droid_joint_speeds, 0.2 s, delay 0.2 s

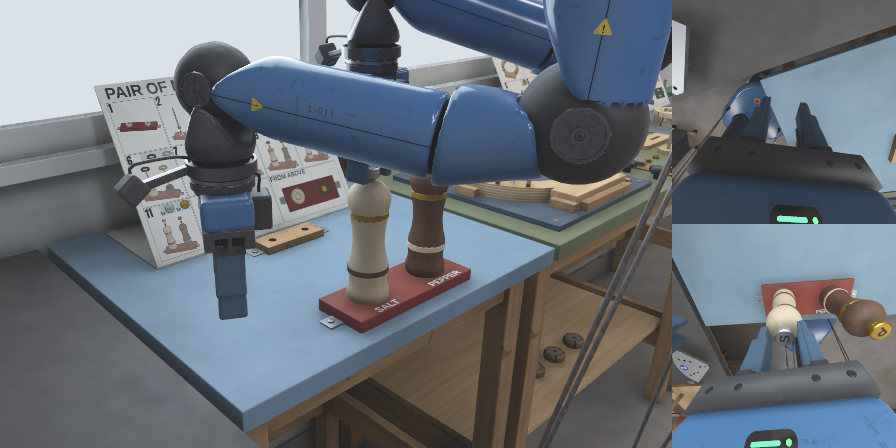R joints -49 20 87 0 -108 -138, 394 140 188, 0 0 -100, 11 -99 0, 37. L joints 28 -4 103 0 -99 -147, 370 370 100, 0 0 -100, 88 -48 0, 37. Torso joints 824. Base. Camera -141 687 422, 68 -63 -38, -67 -74 0

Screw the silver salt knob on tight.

[0.00, 0.00, -0.01, 0.00, 0.00, -0.35, 0.84, 0.00, 0.00, 0.00, 0.00, 0.00, 0.00, 0.61, 0.000, 0.000, 0.000, 0.00]
